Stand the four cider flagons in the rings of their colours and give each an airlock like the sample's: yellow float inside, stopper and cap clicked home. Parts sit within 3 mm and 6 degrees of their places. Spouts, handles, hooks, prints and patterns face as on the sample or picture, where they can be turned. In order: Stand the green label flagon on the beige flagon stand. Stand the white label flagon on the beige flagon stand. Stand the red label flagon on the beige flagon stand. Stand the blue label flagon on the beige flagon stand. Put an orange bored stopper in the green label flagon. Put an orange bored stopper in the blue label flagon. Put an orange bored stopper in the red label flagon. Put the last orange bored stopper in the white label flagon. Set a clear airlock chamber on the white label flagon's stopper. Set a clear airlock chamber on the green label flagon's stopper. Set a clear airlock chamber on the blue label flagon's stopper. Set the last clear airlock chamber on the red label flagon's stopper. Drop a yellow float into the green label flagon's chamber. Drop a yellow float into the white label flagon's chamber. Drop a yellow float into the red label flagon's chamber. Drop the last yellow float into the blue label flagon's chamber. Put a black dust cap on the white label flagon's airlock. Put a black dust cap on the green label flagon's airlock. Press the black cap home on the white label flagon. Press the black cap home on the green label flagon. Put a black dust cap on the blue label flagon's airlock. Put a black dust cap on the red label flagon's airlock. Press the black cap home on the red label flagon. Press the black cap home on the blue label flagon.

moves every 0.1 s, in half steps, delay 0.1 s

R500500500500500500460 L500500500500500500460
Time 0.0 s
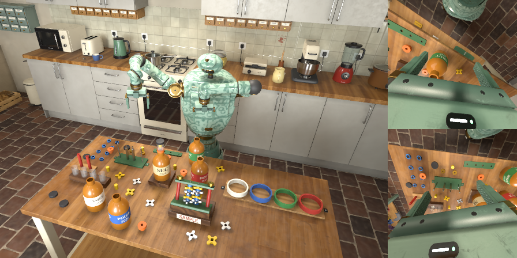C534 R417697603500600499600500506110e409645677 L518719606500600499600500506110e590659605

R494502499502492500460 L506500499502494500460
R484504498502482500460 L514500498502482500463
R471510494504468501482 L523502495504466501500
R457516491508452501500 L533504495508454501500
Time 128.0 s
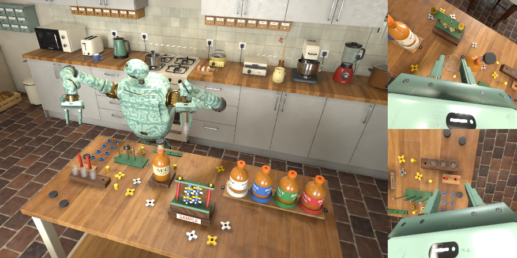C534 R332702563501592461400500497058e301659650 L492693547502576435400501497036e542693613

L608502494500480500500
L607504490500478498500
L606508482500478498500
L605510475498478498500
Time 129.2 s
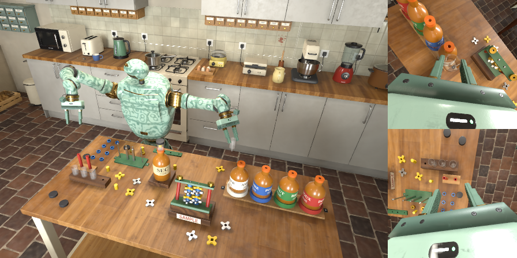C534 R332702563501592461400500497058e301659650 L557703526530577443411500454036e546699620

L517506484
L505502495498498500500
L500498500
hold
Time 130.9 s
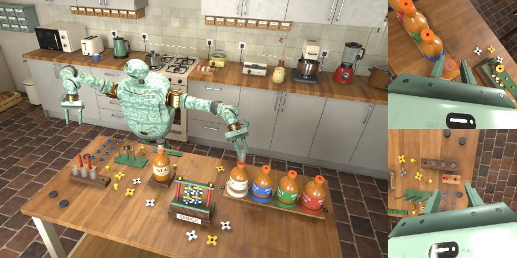C534 R332702563501592461400500497058e301659650 L567710511532575443412501452036e540697609

L500516500
L500528500
L502540500
L502542498
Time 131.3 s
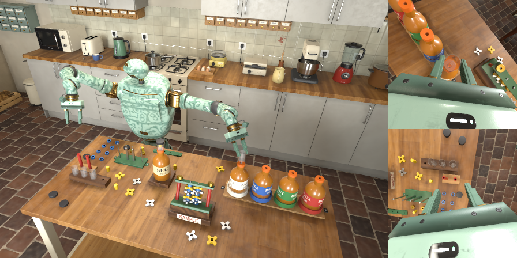C534 R331702564501592461400500497058e301659650 L566712511532574442412501452036e541698610

L503538496
L503534496
hold
hold
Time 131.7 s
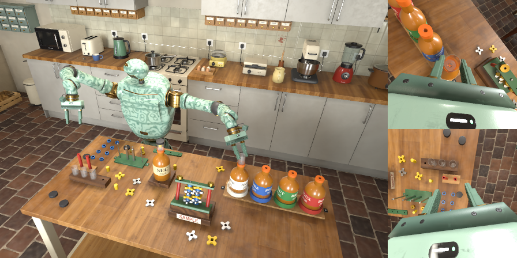C534 R331702564501592461400500497058e301659650 L567716511532575442412500452036e542699611

hold
L502518498
L502512498
L502506500
L500500500504500503517
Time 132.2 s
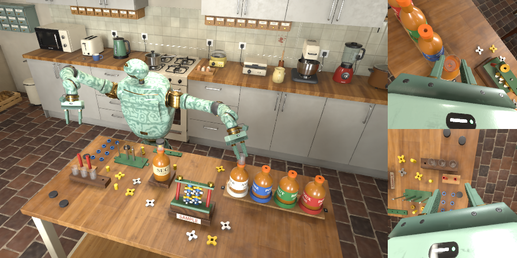C534 R331702564501592461400500497058e301659650 L567716511532575442412501452036e542699611

hold
L500498502
hold
R497500504 L500496502
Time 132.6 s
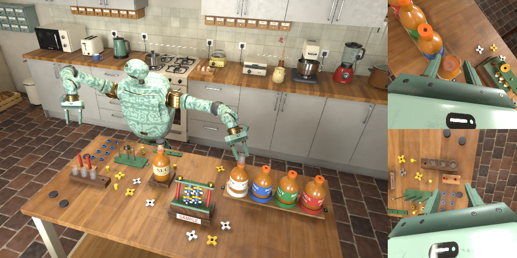C534 R332702563501592461400500497058e301659650 L567716511531576443412500452053e541699610

R485508508500506500500 L500482500
R467516515500514500500 L500462500
R444524524500522500500 L500448502
R426532531500528500500 L496444501500500500494
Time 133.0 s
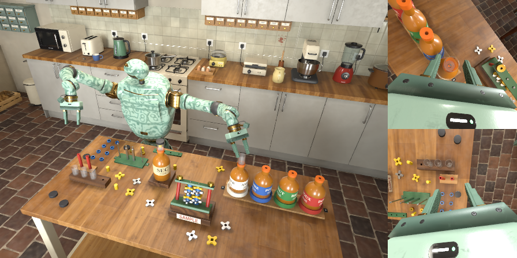C534 R327705566498592461400500504058e299660652 L567711511531576443412500452053e540698609

R417540538500534500500 L480450501500502500500
R413542539500536500500 L463464503500506498500
R413540539500534500500 L447482504500510498500
R413540539500536500500e470536538 L434494506500512500500
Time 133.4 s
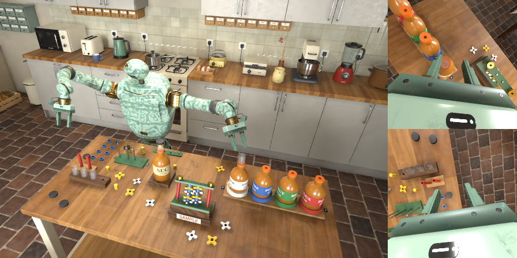C534 R308714573489592463405500530058e292664662 L561701511529576442410501456047e538694606

R413540539500536502500 L416500509500516502500
R411540539500536502500 L400500509500520502500
R413540539500536500500 L393500510500522500500
R413540539500536500500 L391500510500522500500
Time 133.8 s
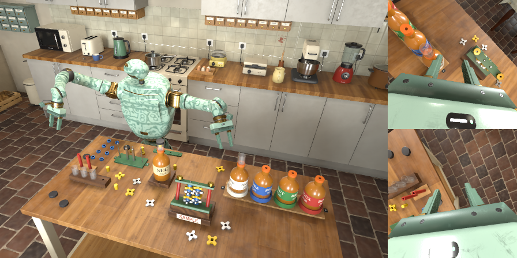C534 R288723582479592467416500555058e286672670 L541701513522576439405501467047e540696608

R413540539500534502500 L391500510502520502500
R413540539500534502500 L392502508502522502500e492492487
R413540539500536500500e487536520 L391502510500522502500e490490486
R415540540500536500500 L393500510500522502500e487490482
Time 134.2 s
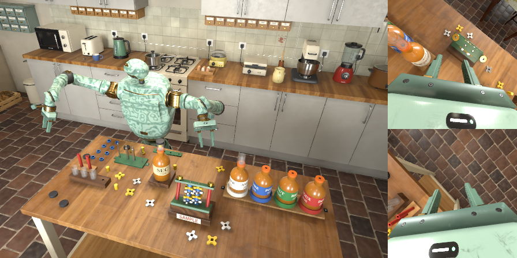C534 R271731590472592473431500573058e283678677 L520701514513576436402501481047e539695607

R413542539500536500500 L391500510502522500500
R413538537500536502500 L391500510500520500500
R419536538500534502500 L393500510500520502500
R428532534500530502500 L393500510502522502500
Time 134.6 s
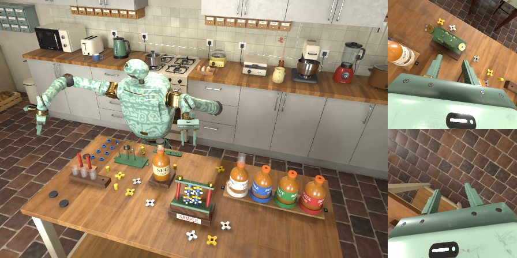C534 R249742600465592483457500590058e281685680 L493701516502576435400501498047e535693602

R442526526500522502500 L391498510500522500500
R463518519500514500500 L393500510500522500500
R482508509500508500500 L393500512500522502500
R495500503 L393500512500520502500
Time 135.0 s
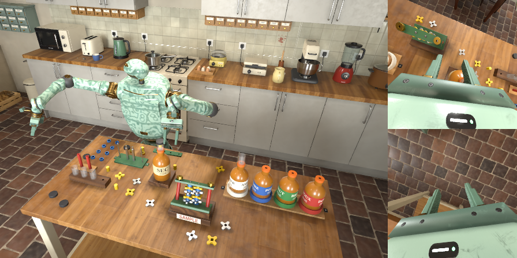C534 R238747605463592489472500596058e280687680 L469701518491576436401501515047e528691594

L393498510500520500500
L395498510500522500500
L395498512500522502500e446484468
L395500512500520502500e444486469
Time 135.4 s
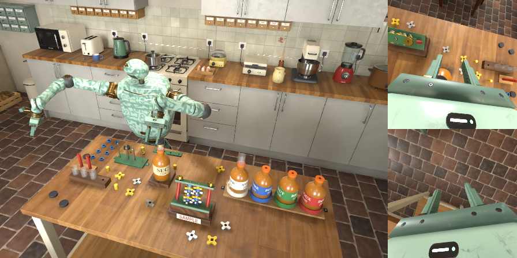C534 R238747605463592489472500596058e281687679 L445701521481576438405501530047e517689585

L395498512500520500500e438492468
R500500500 L393500512500522500500
L393498512500522502500
L395500512500520502500
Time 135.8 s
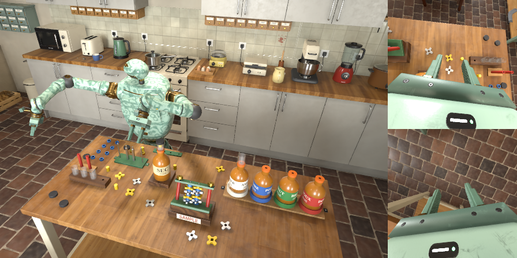C534 R238747605463592489472500596058e280687679 L421701523471576442411501545047e503687578

L395504512500520502500
L395508512500522500500
L399518513500522500500
L401532513500522502500
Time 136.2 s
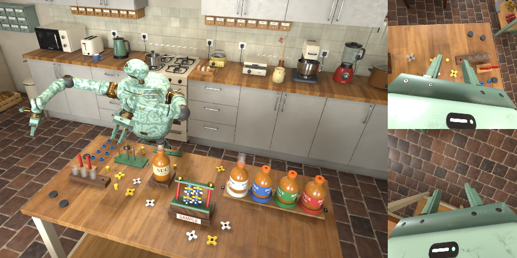C534 R238747605463592489472500596058e280687679 L397703525463577448419501559047e486686573

L409546511500522502500
L418558510498522502500
L428572509498520502500
L438582509500518502500
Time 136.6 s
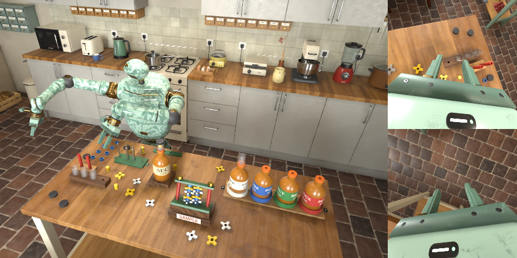C534 R238747605463592489472500596058e280687679 L377714528454577455430500571047e471692571

L452588509500518502500
L461594506500516502500
L469594505500514500500
L475588506500512500500
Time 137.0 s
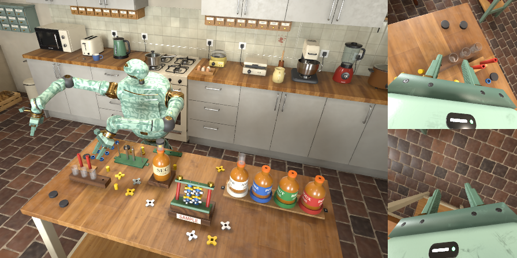C534 R238747605463592489472500596058e280687679 L367734529449577461440500580047e464705571

L483564506500508502500
L489542504498506502500
L495520503498504500500
hold
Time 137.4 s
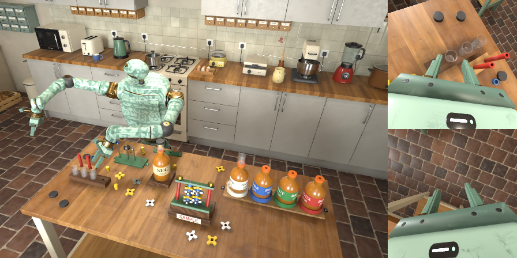C534 R238747605463592489472500596058e280687679 L363747530446576464445500583047e461714572

L500500500
hold
hold
hold
L491506493
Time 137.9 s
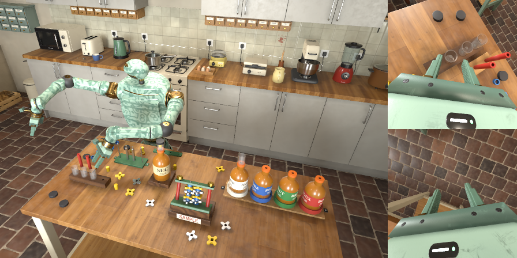C534 R238747605463592489472500596058e280687679 L363748530446576464445501583047e461714572

L482514485
L476524482502500500500
L478530485
L485532492
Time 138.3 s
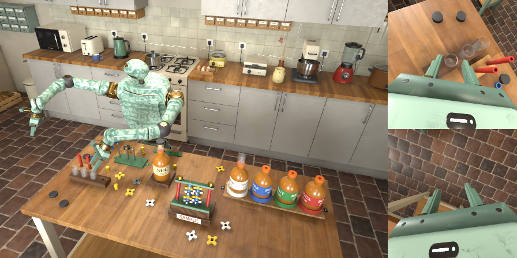C534 R238747605463592489472500596058e280687679 L359751527446577465445500583047e456715573

L494530497
L500528500
L502524500
hold
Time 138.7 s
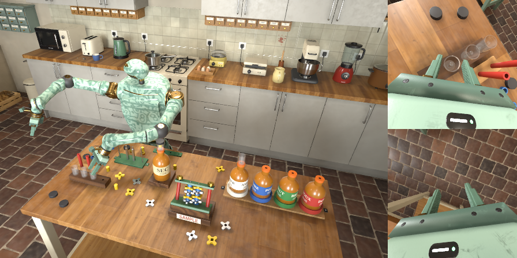C534 R238747605463592489472500596058e280687679 L357758525446577465445500583047e453719574

L500504502
hold
hold
hold
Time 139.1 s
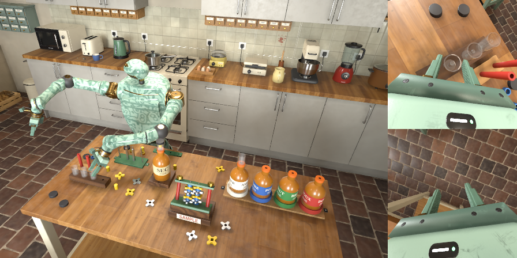C534 R238747605463592489472500596058e280687679 L357760525446577465445500583047e453720575

L502498500500500500460
L502498500500500500460
L500498500500500500460
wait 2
L502498502500500500490
R502488500500500500490 L502490502500500500490
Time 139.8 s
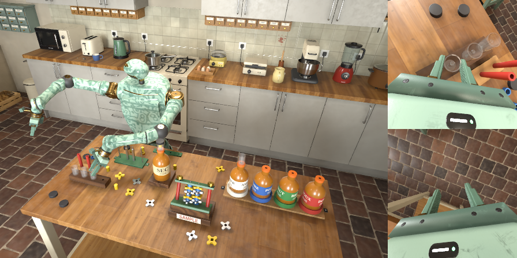C534 R238747605463592489472500596058e280687679 L357760525446577465445500583036e453720575

R502472500 L502476500500500500490
R500462502 L500466500
R500460502 L500460500
R500472502 L500454500
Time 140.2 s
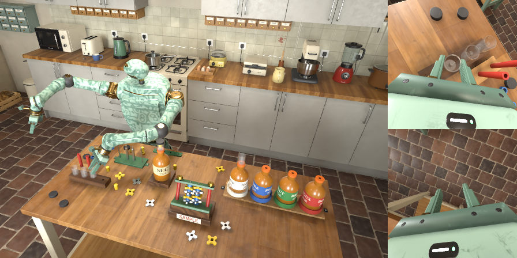C534 R238742605463592489472500596048e281685680 L357756525446577465445500583036e453718574

R500486500 L502446500
L514444498500496500500
L533448493500492500500
L552456488500490500500
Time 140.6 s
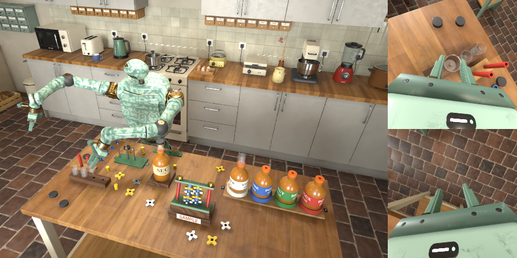C534 R238739605463592489472500596048e281684680 L358745525447577464444500583036e454712573

L567462484500486500500
L581464484500482500500
L590460481500480500500
L596460478500480500500
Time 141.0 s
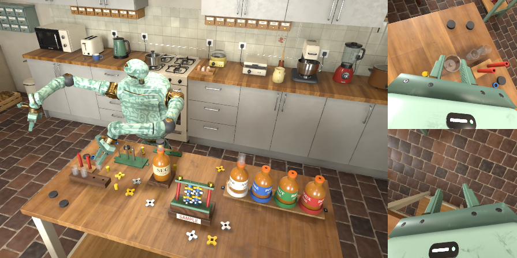C534 R238739605463592489472500596048e281684680 L373736522451576458435500576036e467707570

L596460478500480498500
L598460478500480498500
L596458478500480498500
L596460478502480500500
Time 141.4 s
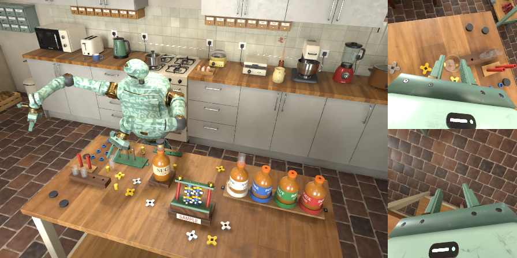C534 R238739605463592489472500596048e281684680 L394727517458576451424500565036e483702571

L596460478500478500500
L598458480500478498500
L598458478500478498500
L596460478500480500500
